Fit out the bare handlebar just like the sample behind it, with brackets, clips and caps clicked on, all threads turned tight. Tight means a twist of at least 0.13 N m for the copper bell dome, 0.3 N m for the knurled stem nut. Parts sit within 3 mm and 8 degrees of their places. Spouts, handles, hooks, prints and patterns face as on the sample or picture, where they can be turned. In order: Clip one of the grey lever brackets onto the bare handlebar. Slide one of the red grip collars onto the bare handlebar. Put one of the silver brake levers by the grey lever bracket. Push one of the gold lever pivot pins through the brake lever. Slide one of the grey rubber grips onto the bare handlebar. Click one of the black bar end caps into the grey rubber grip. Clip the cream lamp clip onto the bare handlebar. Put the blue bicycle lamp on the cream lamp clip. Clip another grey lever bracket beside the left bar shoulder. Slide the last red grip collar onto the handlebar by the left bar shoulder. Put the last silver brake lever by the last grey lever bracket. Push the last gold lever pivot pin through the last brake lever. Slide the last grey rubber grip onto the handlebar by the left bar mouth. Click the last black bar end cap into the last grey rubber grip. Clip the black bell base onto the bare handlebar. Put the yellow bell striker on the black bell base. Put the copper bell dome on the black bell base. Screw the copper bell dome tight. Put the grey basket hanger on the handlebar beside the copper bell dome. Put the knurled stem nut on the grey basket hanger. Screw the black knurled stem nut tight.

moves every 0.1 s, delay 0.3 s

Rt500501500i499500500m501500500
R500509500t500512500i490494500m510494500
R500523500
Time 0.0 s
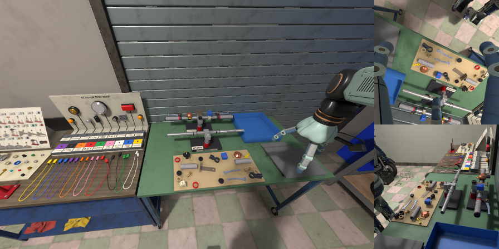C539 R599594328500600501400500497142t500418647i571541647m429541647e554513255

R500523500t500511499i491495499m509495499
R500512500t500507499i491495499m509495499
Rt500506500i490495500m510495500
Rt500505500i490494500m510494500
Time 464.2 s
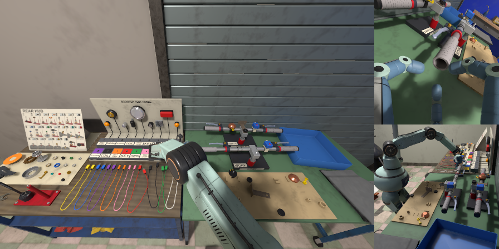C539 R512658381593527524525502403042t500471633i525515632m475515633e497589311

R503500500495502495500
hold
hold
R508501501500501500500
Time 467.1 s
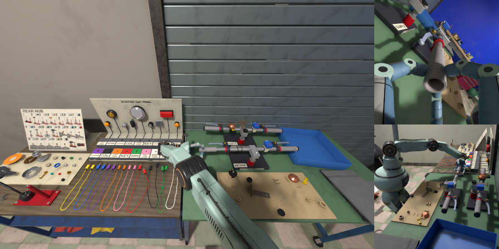C539 R524658381600506501503466406026t500478631i518510632m483510631e502611316

R504500501539503501500t500510495i483491488m513492491
R507500501549504501500t500511494i481492487m513491490
R508501501551503501500i480492486m513490490
R509500500552503501500t500511494i479491485
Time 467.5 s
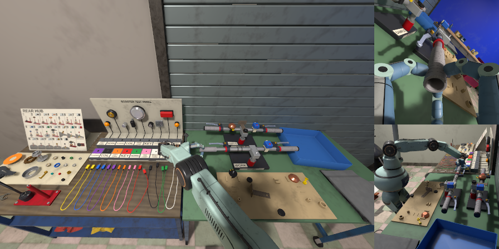C539 R525658381600506502503487401026t500477631i519509632m484511631e502610316

R509500500551504501500t500512493i478491484m514489489
R508500501551504502500t500512494
R508500500551504502500i478491484m514488489
R508500500551504502500
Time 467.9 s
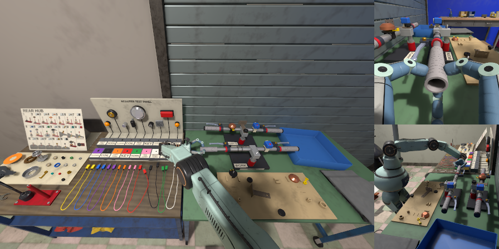C539 R526658381600506502498557418026t500477630i519509632m484511631e503609316

R508500500553504501500
R509500500552504501500
R508500499548504502500i477491483
R508501499531503502500
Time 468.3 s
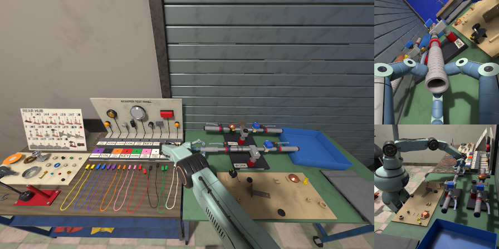C539 R527658381600507502494598480026t500478630i519509632m484511630e504608317

hold
R506501499503501501500
hold
hold
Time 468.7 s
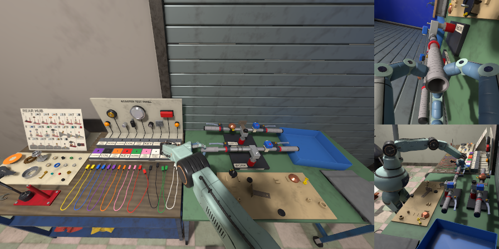C539 R527658381600506502493594533026t500478630i518510632m484511630e504607317

R507501500523502501500
R509500501545504502500
R509500501554504502500
R509501501555504502500
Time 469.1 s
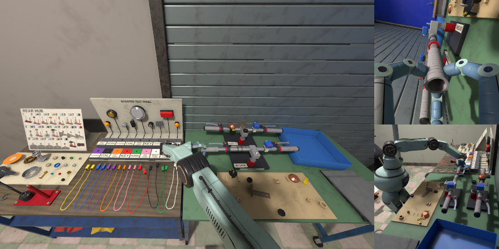C539 R528658381600506502493592538026t500478630i518510632m483511630e504607317

R510501501555504502500
R510501501555504502500
R509501501556504502500t500511495i478491482m514488490
R509501500555503502500
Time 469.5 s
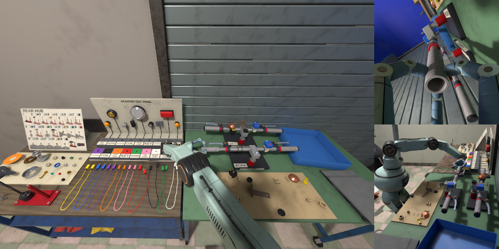C539 R529657382600507502496539592026t500478630i518510632m483511630e505607318

R509501500554503502500
R509501501554504502500
R509501501555504502500
R509502500555503501500
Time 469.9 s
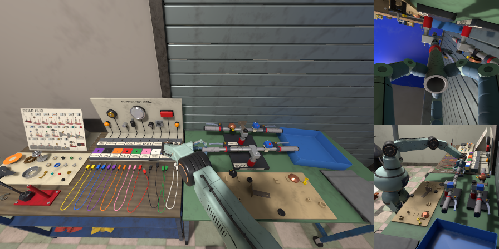C539 R530657382600506502500460592026t500477631i518510632m483510629e505606318

R509502500554503501500
R509502501555504502500
R509502501554504502500
R509502501551503502500
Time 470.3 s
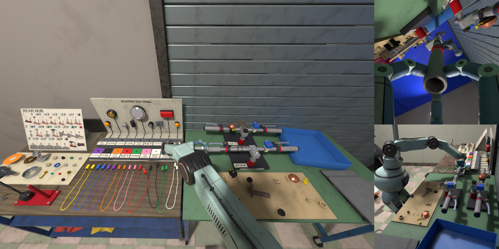C539 R531657382600506502504410544026t500477631i518510631m483510629e506605318

R508502501532502501500
R507502501513501500500
hold
hold
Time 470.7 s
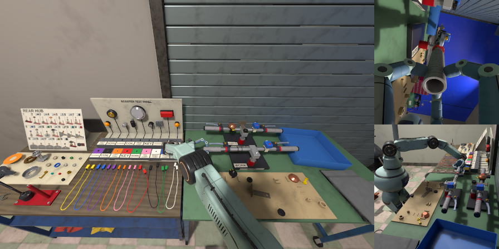C539 R532657382600506502507408462026t500477631i517510630m482510630e506604319

R504502501t500509496i484493490m512491494
R502502501t500503498i494497497m504497498
R501502501t500499500i501500500m499500500
R501502501t500498500i501501500m498501500
R500501501
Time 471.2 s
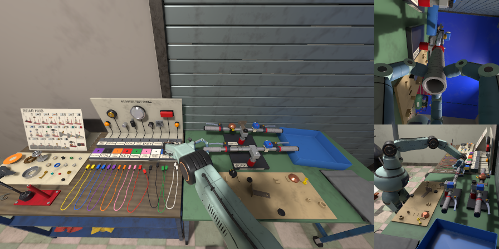C539 R532657381600506502506410458026t500477631i517510630m482510630e506604319

hold
R497500500m500499500
R494499499
R495499499
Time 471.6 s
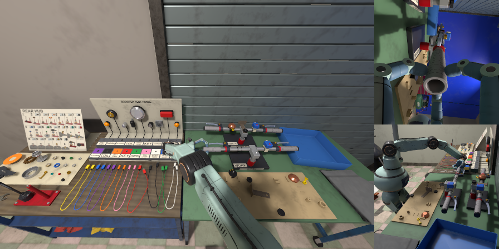C539 R531657381600506502506410457029t500476631i519511631m481511630e506605318

R498500500i500499499
hold
Ri500499500
Rt500505501i498499502m502499502
